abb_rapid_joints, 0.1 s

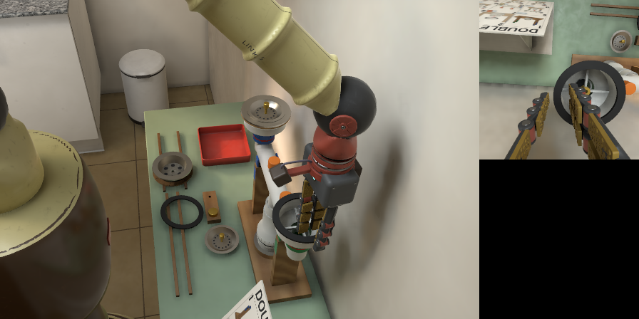R joints 21 17 28 86 0 50 -28, 588 -218 338, 0 0 -100, -11 99 0, 32. Torso joints 419. Camera 351 -675 1011, 15 69 -71, 98 -19 2
MoveAbsJ [21.5,16.9,27.8,85.7,-0.1,49.6,-27.7], vmax, fine, tool0;
g_MoveTo 31.8;
Set_torso [418.8];

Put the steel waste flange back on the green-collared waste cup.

MoveAbsJ [21.5,16.5,27.5,85.8,-0.1,50.1,-27.7], vmax, fine, tool0;
